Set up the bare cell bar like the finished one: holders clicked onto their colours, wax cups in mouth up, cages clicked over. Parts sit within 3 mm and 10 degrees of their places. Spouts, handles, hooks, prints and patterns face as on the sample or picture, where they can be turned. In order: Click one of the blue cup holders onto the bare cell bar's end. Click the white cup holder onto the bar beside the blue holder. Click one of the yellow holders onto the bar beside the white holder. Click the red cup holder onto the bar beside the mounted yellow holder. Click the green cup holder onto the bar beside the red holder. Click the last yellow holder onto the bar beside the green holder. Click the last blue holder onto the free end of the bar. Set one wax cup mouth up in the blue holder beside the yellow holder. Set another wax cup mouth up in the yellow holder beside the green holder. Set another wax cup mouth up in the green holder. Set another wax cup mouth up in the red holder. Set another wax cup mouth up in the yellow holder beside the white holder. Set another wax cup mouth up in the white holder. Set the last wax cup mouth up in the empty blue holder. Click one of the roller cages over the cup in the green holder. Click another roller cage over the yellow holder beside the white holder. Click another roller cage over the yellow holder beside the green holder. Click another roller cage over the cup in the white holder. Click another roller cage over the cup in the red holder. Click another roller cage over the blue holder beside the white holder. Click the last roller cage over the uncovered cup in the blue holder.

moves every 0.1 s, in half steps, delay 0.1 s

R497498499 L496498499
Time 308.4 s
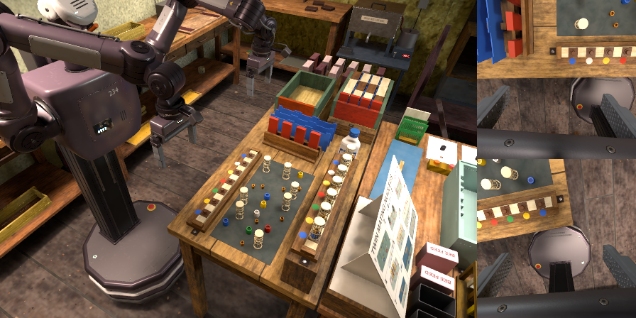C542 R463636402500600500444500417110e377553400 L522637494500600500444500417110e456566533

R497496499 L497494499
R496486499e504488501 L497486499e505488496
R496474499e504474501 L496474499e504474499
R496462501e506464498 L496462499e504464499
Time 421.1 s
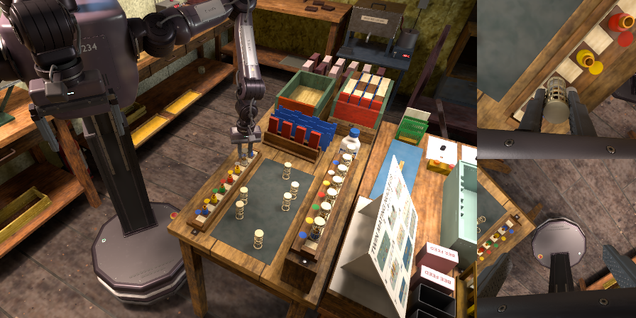C542 R430594364500600500410500456110e355512405 L511698469500600500401500486026e502572517

L498468501
L496452501
L496450499
L490468491
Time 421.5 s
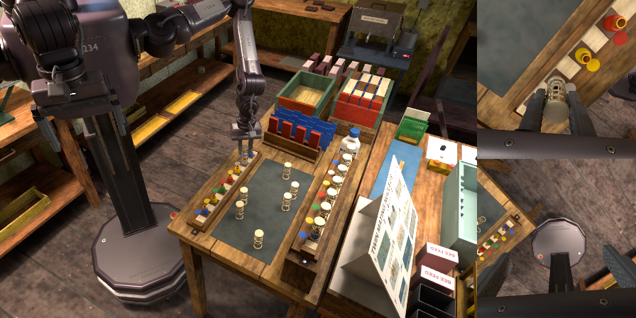C542 R431594364500600500410500456110e355512405 L511690469500600500401500486026e499567521

L486488477
L477498459
L471500447
L473498454
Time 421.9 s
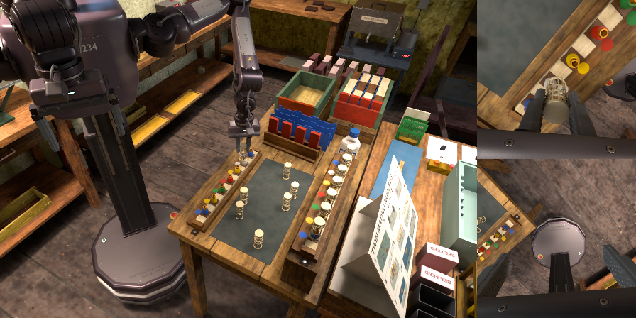C542 R430594364500600500410500456110e355512405 L507688462500600500401500486026e502571518

L479500471
L489508487
L495516498
L499524503
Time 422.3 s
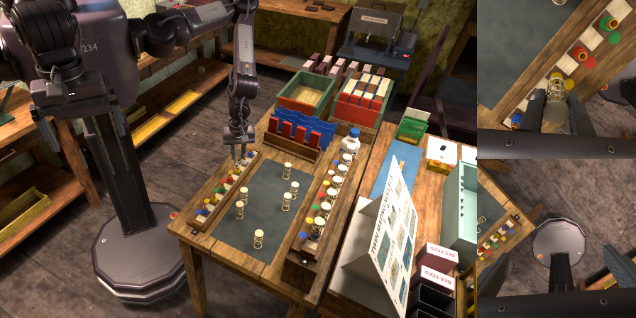C542 R430594364500600500410500456110e355512405 L504689456500600500401500486026e504574515

L499528503
L498528501
L497524499
L496518501
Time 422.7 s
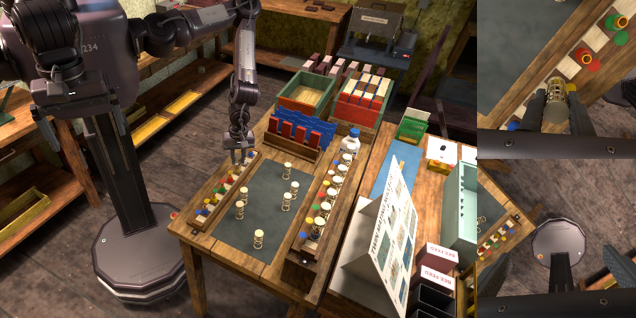C542 R431594364500600500410500456110e355512405 L504696456500600500401500486026e507577512

L496514501
hold
L499504503
hold
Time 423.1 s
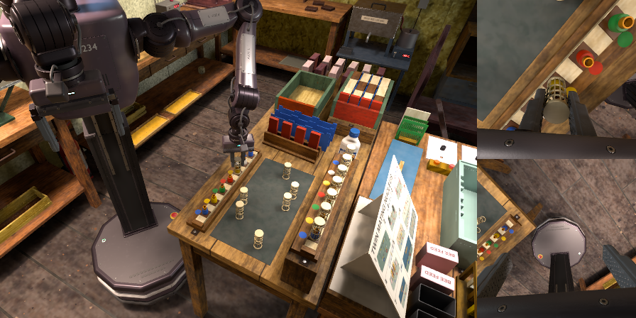C542 R430594364500600500410500456110e355512405 L504698456500600500401500486026e507578511

hold
L499486503
L499468503
L496452501
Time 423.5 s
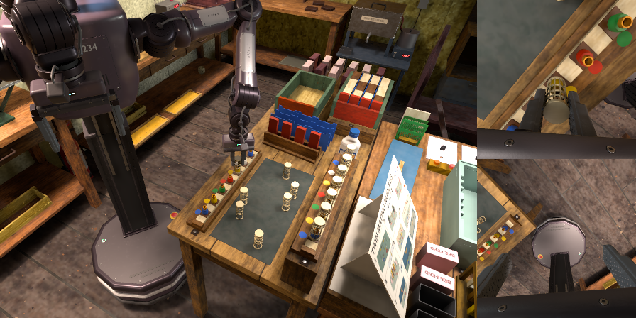C542 R431594364500600500410500456110e355512405 L504695456500600500401500486026e506576513

L495450498e487488517
L490468489e496502508
L486488477
L477498459
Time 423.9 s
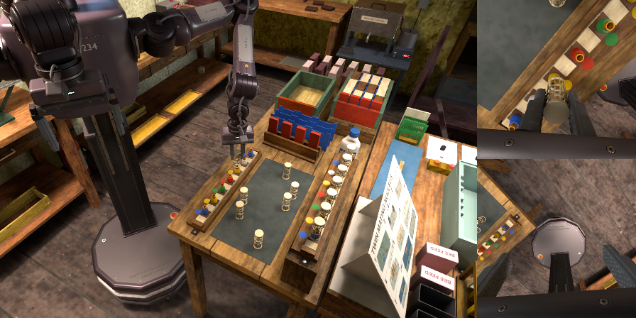C542 R430594364500600500410500456110e355512405 L503688455500600500401500486026e504574515

L471500447
L473498454
L481500471
L488508489
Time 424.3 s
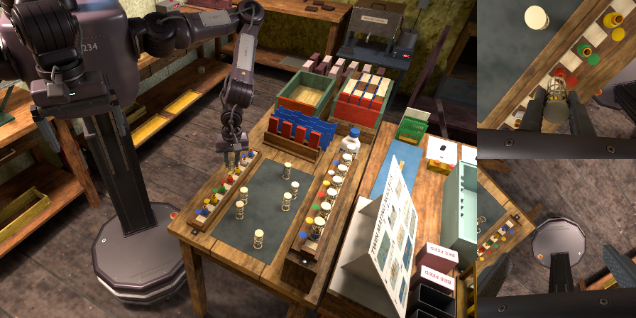C542 R430594363500600500410500456110e355511405 L497688444500600500401500486026e510581507

L494518500
L499524503
L500526500
L498526501
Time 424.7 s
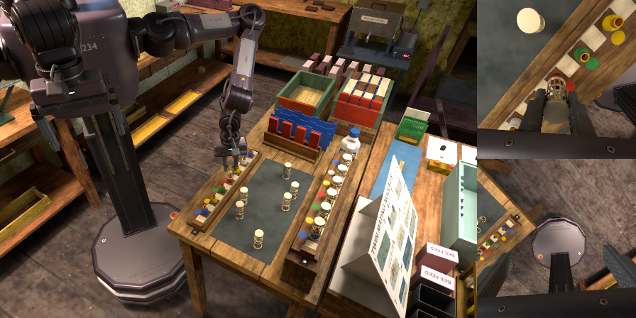C542 R430594364500600500410500456110e355511405 L497692444500600500401500486026e511583506

L498526501
L496520501
L496514501
hold
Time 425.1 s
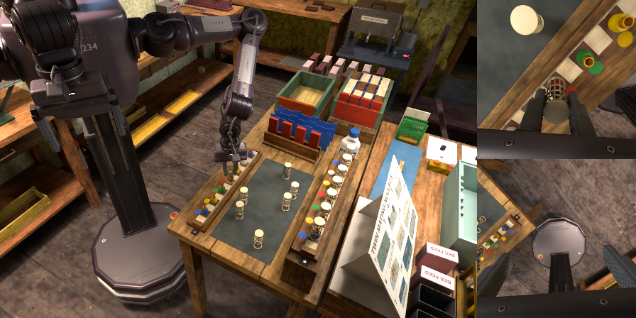C542 R430594364500600500410500456110e355511405 L497698444500600500401500486026e512585503

hold
hold
L498486501
L498468501
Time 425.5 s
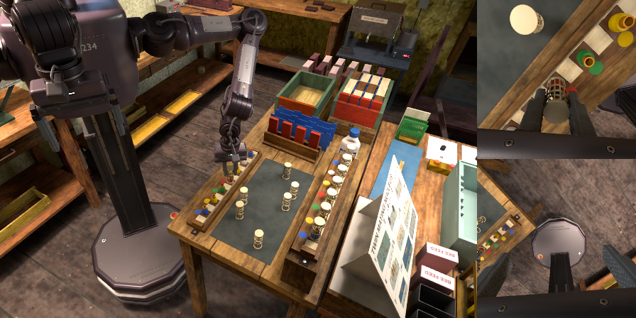C542 R430594364500600500410500456110e355511405 L497697444500600500401500486026e511585504

L496452501
L496450499
L492468490
L486488477
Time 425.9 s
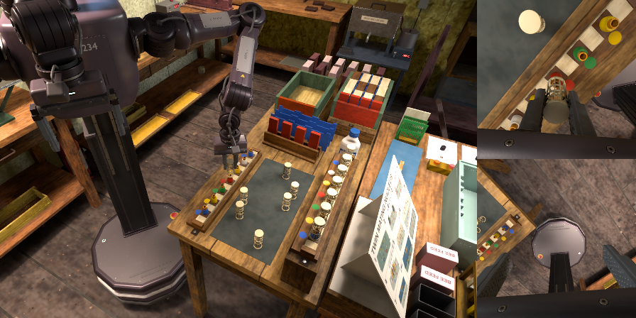C542 R430594364500600500410500456110e355511405 L497688443500600500401500486026e510582506

L475498460
L471500447
L473498454
L479500471
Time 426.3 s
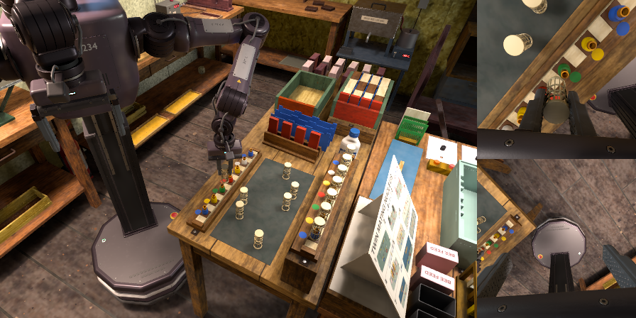C542 R431594363500600500410500456110e355511405 L492688434500600500401500486026e513587499

L489508487
L496516499
L499524503
L498528501
